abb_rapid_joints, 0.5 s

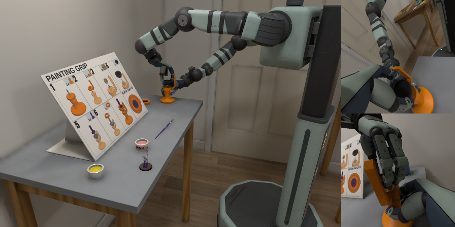R joints 72 -1 54 57 -20 -3 -15, 529 204 843, -27 87 -42, 95 30 1, 25, tips 13 21 104, 18 59 105, 3 58 105, -10 57 102. L joints 102 17 -1 48 -68 -60 -53, 527 206 906, -16 2 -99, 15 99 -1, 40, tips 14 -11 105, 20 -63 105, 6 -64 105, -8 -34 50. Torso joints 744. Base. Camera -244 1151 1258, 57 -72 -40, -78 -62 0
T_ROB_R: MoveAbsJ [72.2,-1.2,53.6,56.6,-20.5,-3.5,-14.5], vmax, fine, tool0;
T_ROB_R: g_MoveTo 24.7;
T_ROB_R: Set_thumb [12.7,21.0,104.3];
T_ROB_R: Set_index [17.6,58.9,105.4];
T_ROB_R: Set_middle [3.1,57.7,105.1];
T_ROB_R: Set_ring [-10.0,56.6,102.3];
T_ROB_L: MoveAbsJ [101.6,17.2,-1.1,48.3,-67.9,-60.5,-53.3], vmax, fine, tool0;
T_ROB_L: g_MoveTo 39.5;
T_ROB_L: Set_thumb [14.3,-11.4,104.6];
T_ROB_L: Set_index [19.7,-63.1,105.4];
T_ROB_L: Set_middle [5.6,-64.0,105.1];
T_ROB_L: Set_ring [-8.1,-33.6,50.1];
Set_torso [743.6];
Set_base [0.0,0.0,0.0];

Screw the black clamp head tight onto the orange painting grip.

T_ROB_R: MoveAbsJ [71.8,-1.4,53.5,56.1,-20.3,-3.9,-14.4], vmax, fine, tool0;
T_ROB_R: g_MoveTo 9.8;
T_ROB_R: Set_thumb [12.0,33.3,101.3];
T_ROB_R: Set_index [16.9,51.5,103.5];
T_ROB_R: Set_middle [3.2,53.5,103.8];
T_ROB_R: Set_ring [-10.2,54.7,102.0];
T_ROB_L: MoveAbsJ [100.2,18.1,1.7,46.0,-67.6,-63.7,-53.5], vmax, fine, tool0;
T_ROB_L: g_MoveTo 25.0;
T_ROB_L: Set_thumb [13.2,-17.4,104.1];
T_ROB_L: Set_index [19.7,-60.4,105.0];
T_ROB_L: Set_middle [5.6,-61.5,104.7];
T_ROB_L: Set_ring [-8.1,-34.6,48.1];
Set_base [-0.1,0.1,0.0];
